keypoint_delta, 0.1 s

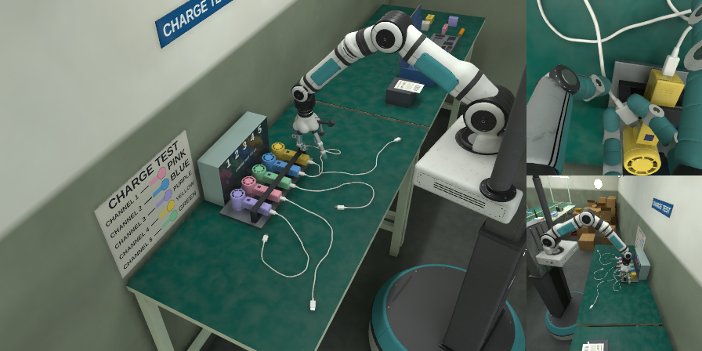R 96 1142 1495, 6 100 2, -97 6 -25, 25, tips 0 -19 144, 97 -32 141, 15 16 145, -14 15 145, -93 -31 143. Base. Camera 1218, -5 65 76, 100 7 0

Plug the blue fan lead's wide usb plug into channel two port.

R500503500496500498505500500t500500500i500500500m497500499r503501500l500500500 B500500500
